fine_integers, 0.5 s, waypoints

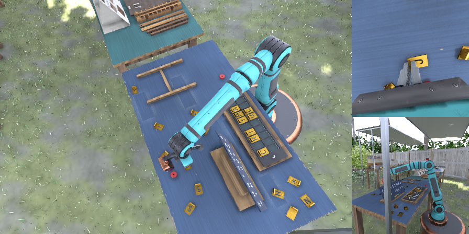R 757 49 871, 0 0 -100, 18 98 0, 6. Base. Camera 905 352 1918, -22 -44 -87, -80 60 -10
75736,4898,87136,-2779,-31291,-16,594,0,0,0

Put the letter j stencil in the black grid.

75712,4842,89511,-2633,-31351,-55,41,0,1,0
